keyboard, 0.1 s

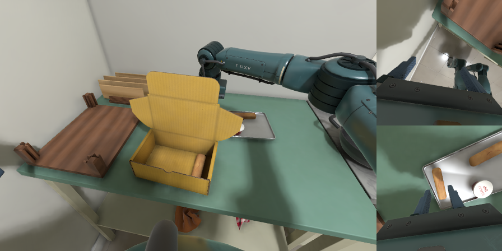R 74 360 518, 5 98 18, 97 0 -25, 42. L -463 299 187, 0 100 0, 99 0 12, 110. Base. Head -7 41. Camera 432, 0 65 76, 100 0 0

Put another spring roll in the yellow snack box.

R> f9 w1 x1
